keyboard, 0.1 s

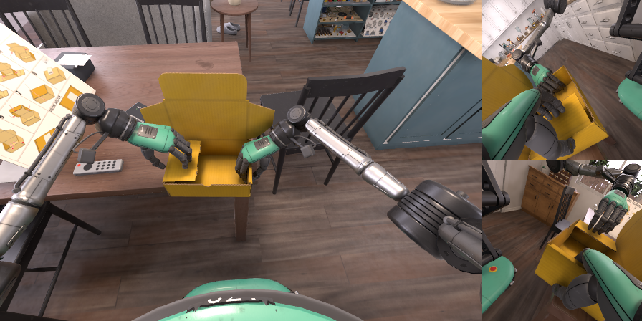R 31 558 329, -15 96 -25, -96 -20 -18, 2, tips 19 40 123, 18 58 125, 5 56 124, -12 54 120, -28 54 109. L -179 483 326, 14 99 0, -99 14 -1, 49, tips 15 -15 124, 21 -79 125, 4 -79 125, -12 -79 122, -27 -81 110. Base. Head -4 50. Camera 1324, 0 82 58, 100 -1 0

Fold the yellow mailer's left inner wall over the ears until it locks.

R> x1
